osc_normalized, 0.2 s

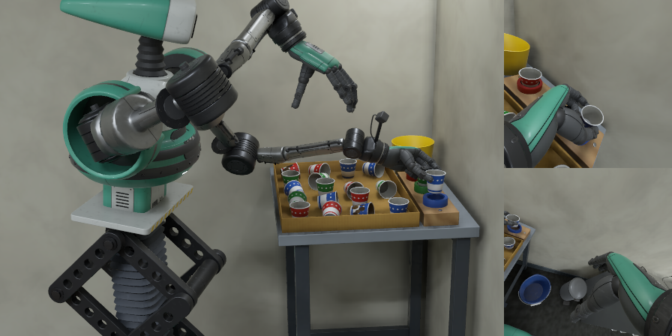R 431 -6 387, 0 0 -100, 100 0 0, 96, tips 15 -12 123, 21 106 124, 4 106 125, -13 107 122, -28 104 102. L 644 374 113, 80 -37 -48, -41 -91 2, 24, tips 14 -18 124, 15 -72 125, 6 -44 68, -10 -41 61, -22 -40 55. Base. Camera 719 -1469 748, -28 91 -32, 96 28 -4

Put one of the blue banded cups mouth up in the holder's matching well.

[0.000, 0.000, 0.000, 0.000, 0.000, 0.000, -1.00, 0.000, 0.000, 0.000, 0.000, 0.000, 0.000, 0.000, 0.000, 0.000, 0.000, 0.000, 0.000, 0.000, 0.000, 0.000, 0.000, 0.000, 0.000, 0.000, 0.000, 0.000, 0.55, 0.000, 0.000, 0.000, -0.001, -0.010, 0.004, 0.000, 0.000, 0.013, 0.000, 0.000, 0.000, 0.005, 0.000, 0.006, 0.000, 0.000, 0.000]
